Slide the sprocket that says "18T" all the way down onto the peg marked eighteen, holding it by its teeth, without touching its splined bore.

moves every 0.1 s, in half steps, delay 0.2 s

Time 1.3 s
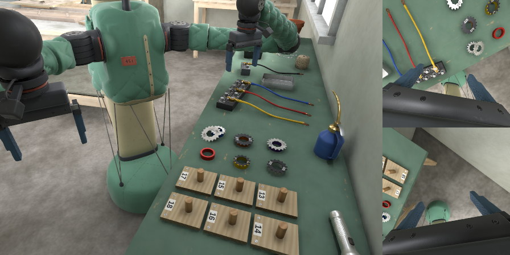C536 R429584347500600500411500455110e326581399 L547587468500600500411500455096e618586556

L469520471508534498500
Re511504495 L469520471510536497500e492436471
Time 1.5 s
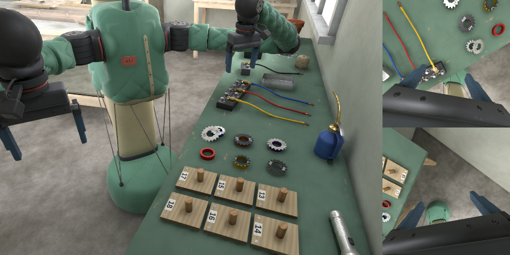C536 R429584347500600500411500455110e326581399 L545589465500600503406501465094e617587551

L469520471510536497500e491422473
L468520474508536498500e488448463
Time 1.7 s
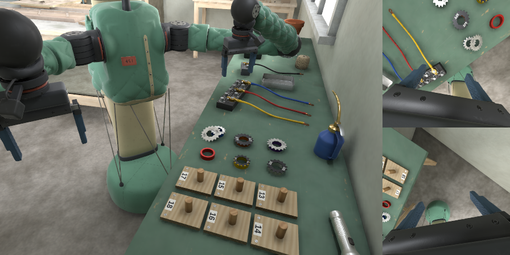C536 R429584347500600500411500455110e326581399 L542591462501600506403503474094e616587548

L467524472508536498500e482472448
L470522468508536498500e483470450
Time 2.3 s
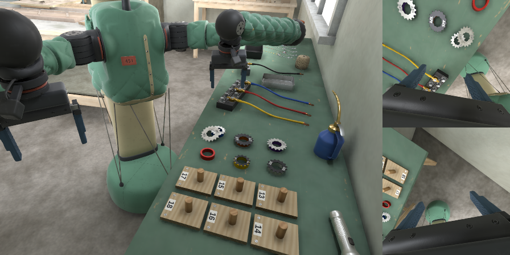C536 R429584347500600500411500455110e327581399 L533599452508599514401506514094e612570537

L473526473508534498500e475468452
L475528473508534498500e473468451
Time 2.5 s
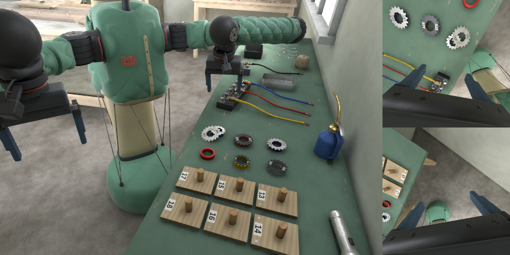C536 R429584347500600500411500455110e326581399 L529603448512598517405506531094e608564529

L475528473508536498500e469466448
L476528474508536498500e467466449
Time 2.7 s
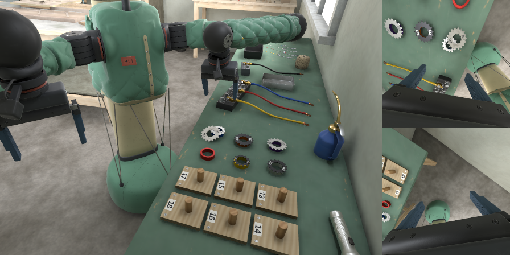C536 R429584347500600500411500455110e326581399 L526606445515597519410506542094e605560525

L476530474508536498500e465466450
L477532473510536497500e462466448
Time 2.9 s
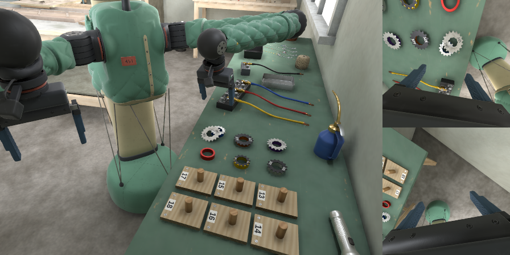C536 R429584347500600500411500455110e326581399 L524609442518596520414505551094e604558522

L478532475510534497500e463470449
L479536477508534498500e465484450
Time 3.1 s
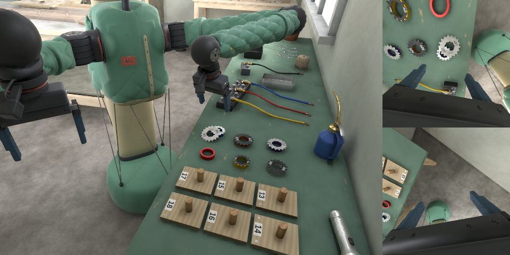C536 R429584347500600500411500455110e326581399 L521612439521596521422504563094e601554518

L481538481508534498500e474506453
L485538483506526499500e480522456
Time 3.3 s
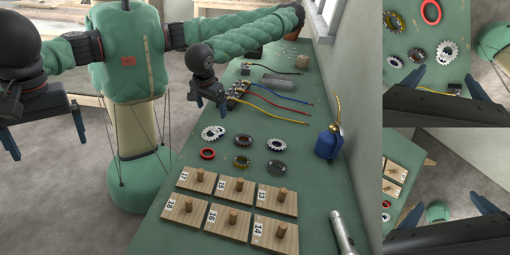C536 R429584347500600500411500455110e327581399 L519617436526594521433501574094e595549511

L488534486e484524465
L492524493
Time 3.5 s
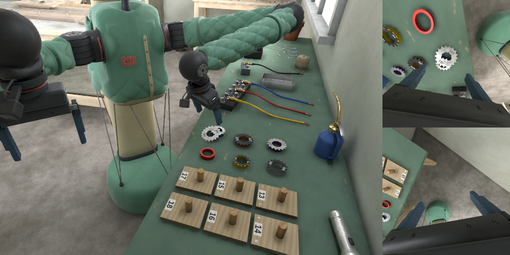C536 R429584347500600500411500455110e327581399 L517621434528594521440500580094e594549509

L495514498
L498504501
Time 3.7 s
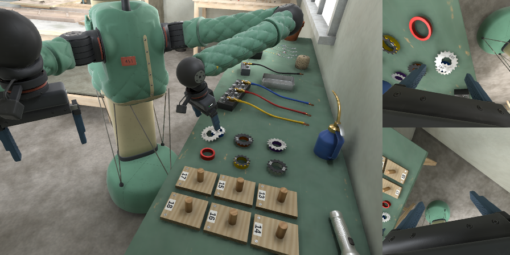C536 R429584347500600500411500455110e327582398 L516625432528593521442499581094e592552505

hold
hold
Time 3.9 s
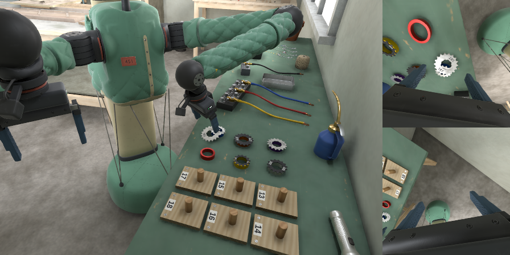C536 R429584347500600500411500455110e327581399 L515626432528594521442499581094e592552505

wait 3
L501496506
L501494506
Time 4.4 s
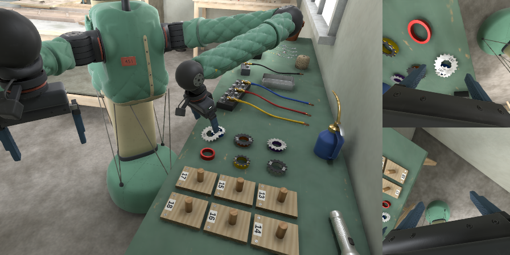C536 R429584347500600500411500455110e327581399 L515626432528594521442499581094e592552505

hold
hold
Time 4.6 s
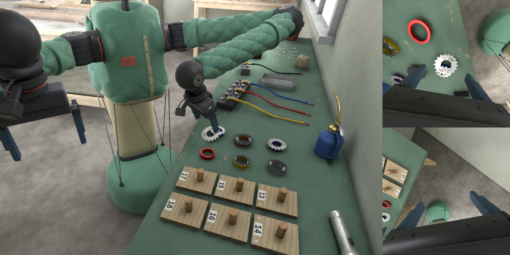C536 R429584347500600500411500455110e327581399 L515626432528594521442499581094e592552505

L501498502
L502500504
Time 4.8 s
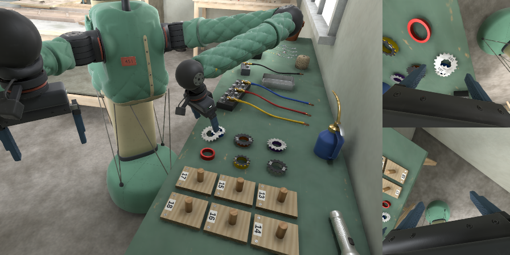C536 R429584347500600500411500455110e327581399 L515625433528594521442499581094e592552505

L505510504500502500500
L508522507
L514536511
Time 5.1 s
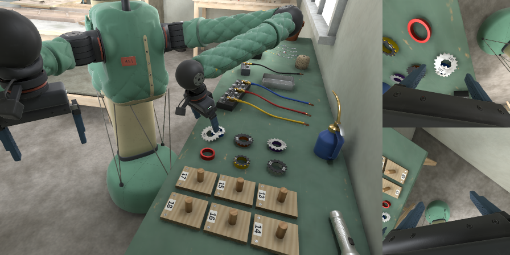C536 R429584347500600500411500455110e327581399 L516625433528594521442499581094e592552505

L518544513
L515540512
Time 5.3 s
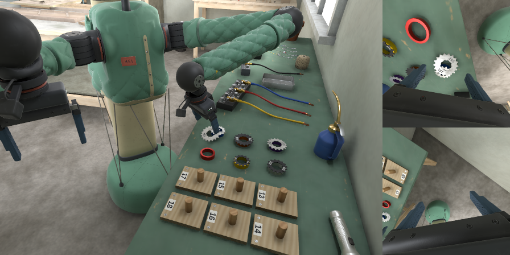C536 R429584347500600500411500455110e327581399 L516628433529594521442499582094e593553505

L509530509
L505516506498502501500e500512496
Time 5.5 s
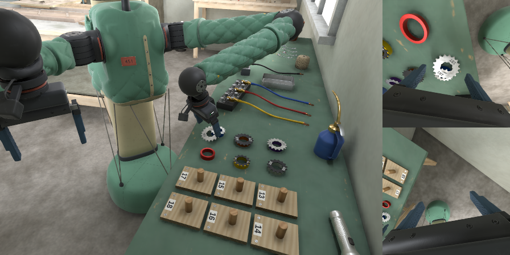C536 R429584347500600500411500455110e327581399 L518633434529593521442499582094e594556506

L504510507
L503506505
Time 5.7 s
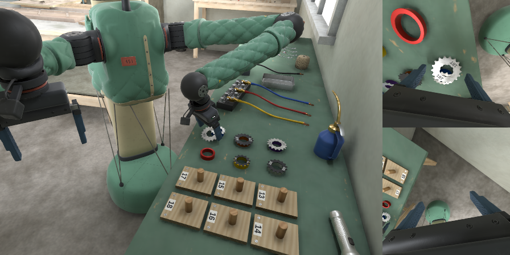C536 R429584347500600500411500455110e326581399 L519637435529594521442499582094e595559507

L504504503
hold
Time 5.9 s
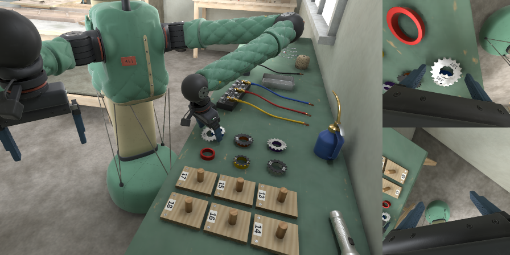C536 R429584347500600500411500455110e326581399 L520638435528594520443500582094e596559507

L502498504
hold
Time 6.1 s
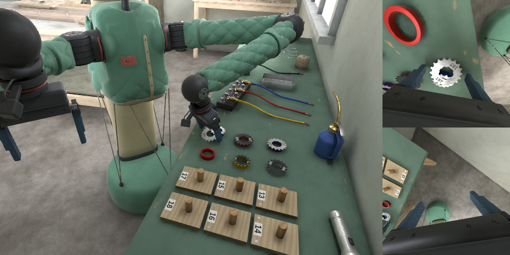C536 R429584347500600500411500455110e327581399 L520638435528594520443500582094e596559507

hold
hold
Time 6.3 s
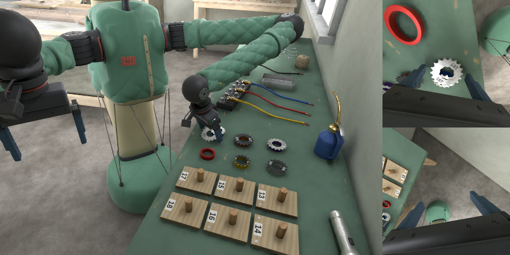C536 R429584347500600500411500455110e327581399 L520639435528594520443499582094e596559507

L501498502500500500474
hold
hold
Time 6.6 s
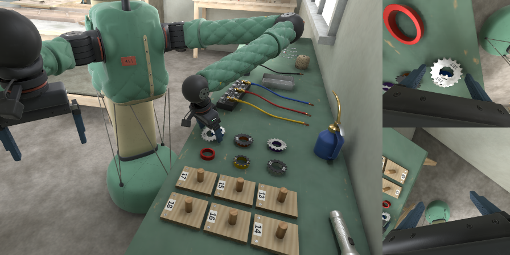C536 R429584347500600500411500455110e327581399 L520639435528594520443500582094e596559507

hold
hold
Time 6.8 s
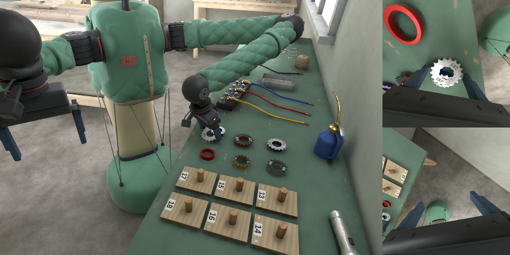C536 R429584347500600500411500455110e327581399 L520639435528594520443499582074e596559507

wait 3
L499486503
L499470503
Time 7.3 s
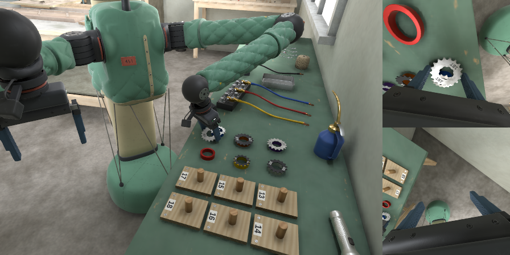C536 R429584347500600500411500455110e327581399 L520639435528594520443499582074e596559507

L501448502
L501430497
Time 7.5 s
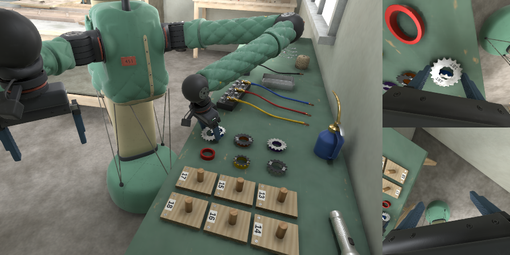C536 R429584347500600500411500455110e327581399 L520636435528594520443500582074e596558508

L494422476497500504500e487470493
L487428453496500509500e482476482
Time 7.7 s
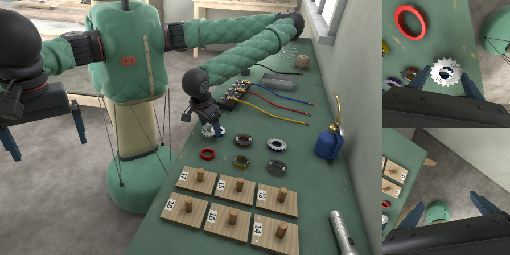C536 R429584347500600500411500455110e326581399 L520631435528594520443500582074e596557508

L480452427492498511500e475496464
L477480408490498512500e469514448
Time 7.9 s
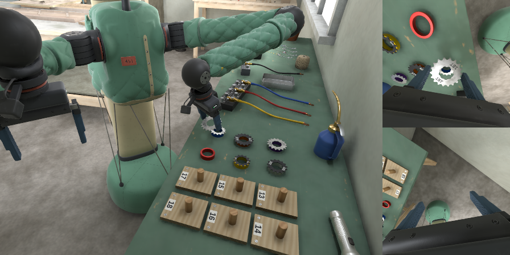C536 R429584347500600500411500455110e326581399 L519623432527594519443499582074e595553508

L475496398490500512500e462520439
L474498397490500512500e459522438
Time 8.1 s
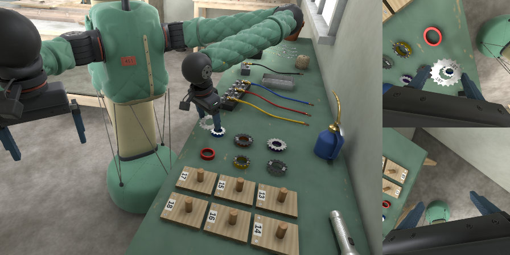C536 R429584347500600500411500455110e326581399 L517619423522596517442499582074e592551506

L474498397490500512500e456524437
L476498400489500513500
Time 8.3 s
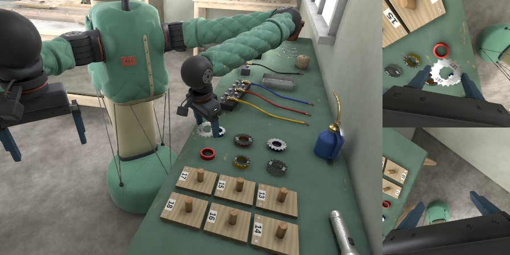C536 R429584347500600500411500455110e327581398 L514619412518597514442499582074e589552500

L474498397489500513500
R502496504 L475498398488500511500
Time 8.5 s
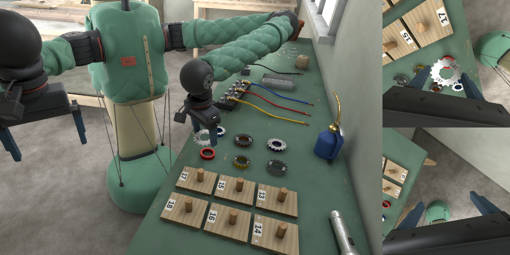C536 R429584347500600500411500455110e327581398 L511619401514598512442498582074e585554494

L475500398489500510500e445530436
L476498400490500512500e441526438
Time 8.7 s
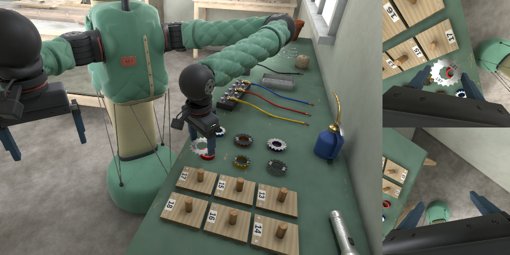C536 R429584347500600500411500455110e327581399 L509619390509599508442499582074e580556489

L474500397490500512500e436530436
L476502400491500509500e431532436
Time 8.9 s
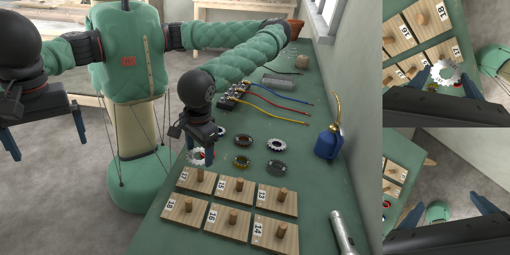C536 R429584347500600500411500455110e327581398 L505619376504600504442499582074e573559480

L478506410
L481512424
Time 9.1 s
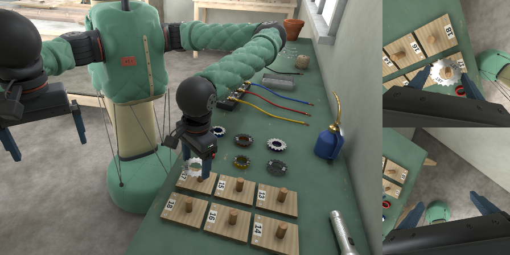C536 R429584347500600500411500455110e327581398 L503620368501600503442499582074e570560477

L488518450496500500500
L493518470
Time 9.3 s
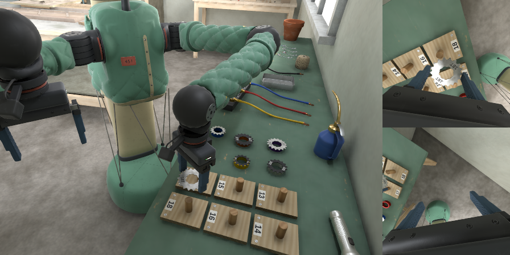C536 R429584347500600500411500455110e327581399 L501621358500600502442499582074e563562471

L500514487
L500508496
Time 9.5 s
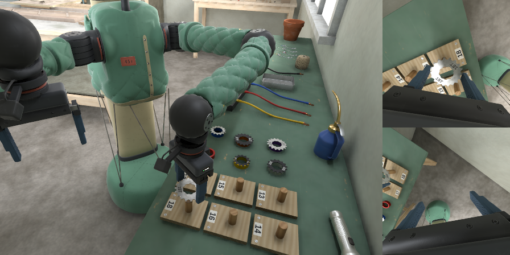C536 R429584347500600500411500455110e327581398 L500623353500600500442500582074e558564468

hold
hold
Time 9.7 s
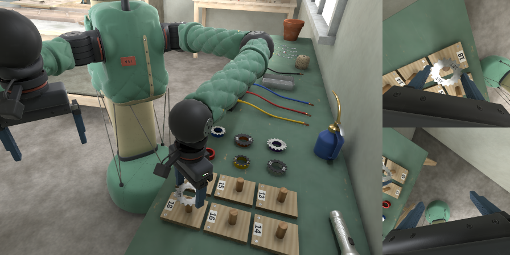C536 R429584347500600500411500455110e327581398 L500625352500600500442500582074e557566466

L501496502
hold
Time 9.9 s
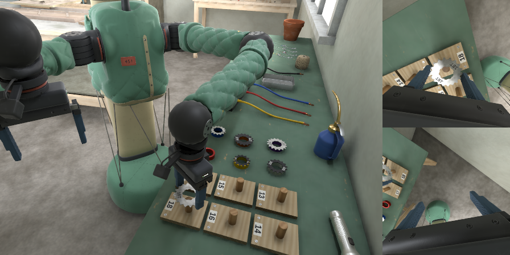C536 R429584347500600500411500455110e327581399 L499625352500600500442500582074e556566466

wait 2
L499510503
L498524501
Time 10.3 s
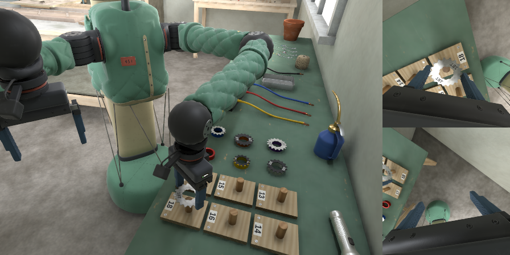C536 R429584347500600500411500455110e327581398 L499625352500600500442500582074e556566466

L500538500e483530484
L501542502e483528484
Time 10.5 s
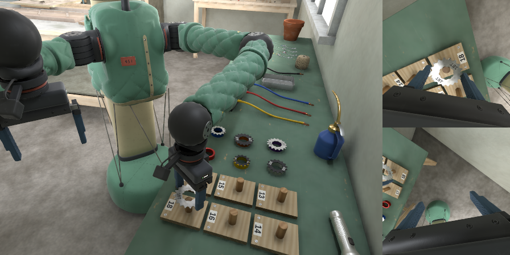C536 R429584347500600500411500455110e327581398 L499627352500600500442500582074e556567466

L502540504
L500532504500500500500
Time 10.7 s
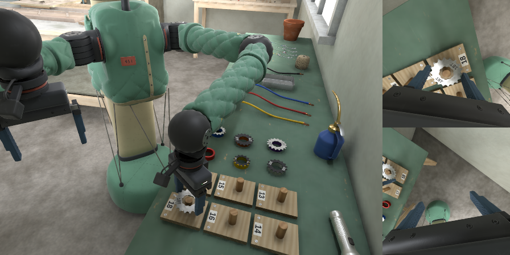C536 R429584347500600500411500455110e327581398 L499632351500600500442500582074e556569465

L500520504
L500514504
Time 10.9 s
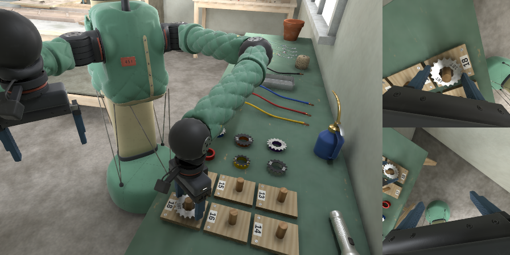C536 R429584347500600500411500455110e327581398 L499636351500600500442500582074e556571465

hold
L501500502
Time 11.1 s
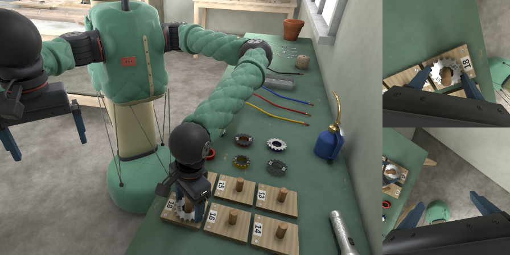C536 R429584347500600500411500455110e327581398 L499638351500600500442500582074e556572465

hold
hold
L502498504
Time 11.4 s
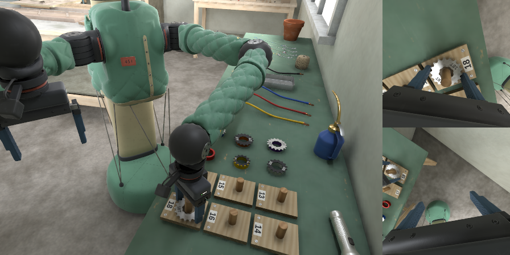C536 R429584347500600500411500455110e327581398 L499638351500600500442500582074e556573465

hold
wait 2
L500496504
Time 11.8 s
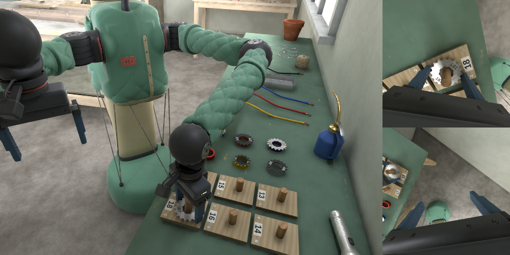C536 R429584347500600500411500455110e327581398 L499638352500600500442500582074e556573465

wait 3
L501496502500500500516
hold
hold
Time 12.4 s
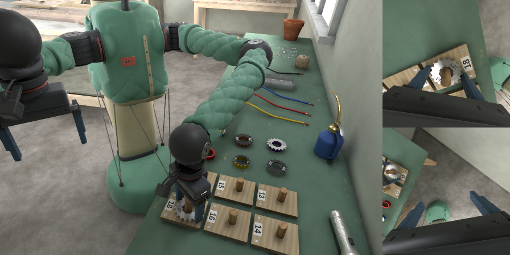C536 R429584347500600500411500455110e327581398 L499638352500600500442500582074e557573465

hold
L502494504
